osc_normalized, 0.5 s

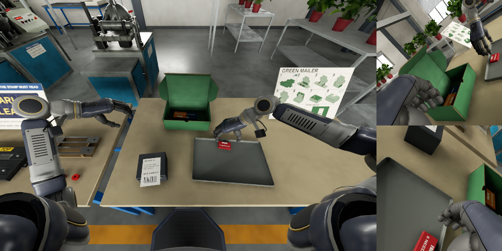R 449 -190 867, -3 -13 -99, 18 97 -13, 83, tips 15 -2 124, 21 96 125, 4 96 125, -12 96 122, -27 96 107. L 462 271 992, 21 -37 -91, -45 78 -42, 49, tips 15 -15 125, 21 -79 125, 4 -79 125, -13 -79 121, -27 -82 109. Base. Head 0 50. Camera 111 1 1378, 64 0 -77, 0 -100 0

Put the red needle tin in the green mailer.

[0.005, -0.006, -0.316, 0.180, -0.040, 0.016, -0.73, 0.000, 0.000, 0.000, 0.000, 0.000, 0.000, 0.000, 0.000, 0.000, 0.000, 0.000, 0.000, 0.000, 0.000, 0.000, 0.000, 0.000, 0.000, 0.000, 0.000, 0.000, -0.02, 0.000, 0.000, 0.000, 0.000, 0.000, 0.000, 0.000, 0.000, 0.000, 0.000, 0.000, 0.000, 0.000, 0.000, 0.000, 0.000, 0.000, 0.000, 0.000, 0.000]
